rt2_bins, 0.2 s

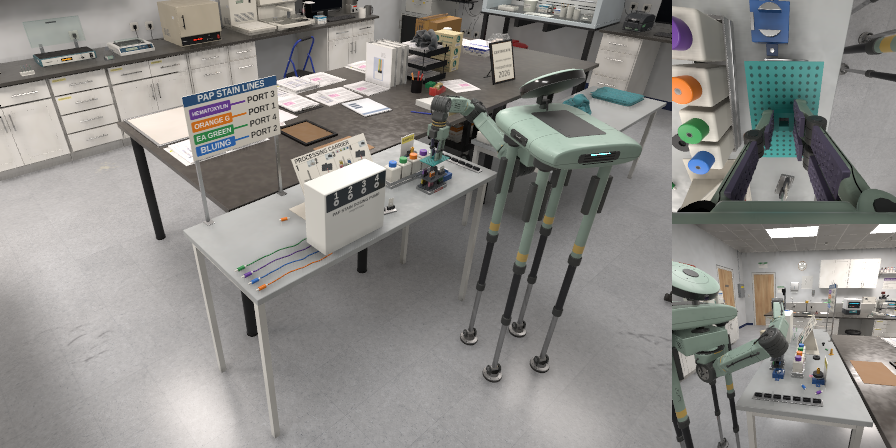R 317 388 1062, 0 0 -100, -86 -51 0, 21. Base. Camera -1585 1237 2023, 82 -16 -55, -20 -98 -1

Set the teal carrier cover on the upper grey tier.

0 127 128 122 128 128 128 255 128 128 128
